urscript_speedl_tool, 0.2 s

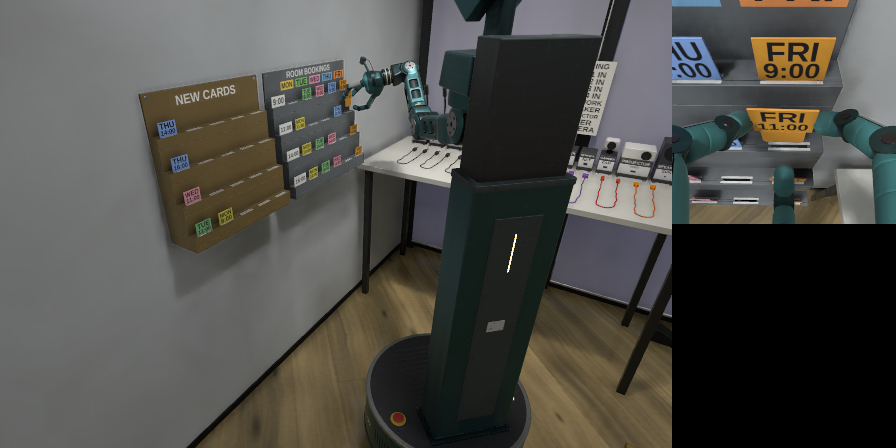R 60 303 1639, -69 58 44, 71 41 57, 54, tips 0 -38 152, 31 18 152, -29 16 151. Base. Camera 1367, 0 46 89, 100 1 0

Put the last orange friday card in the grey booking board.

speedl(in_tool([0.004, 0.013, 0.014, 0.00, 0.00, 0.00]), a=5)
rq_move(168)
set_thumb([0.000, 0.000, 0.000])
set_index([0.000, 0.000, 0.000])
set_middle([0.000, 0.000, 0.000])
set_base([0.000, 0.000, 0.00])
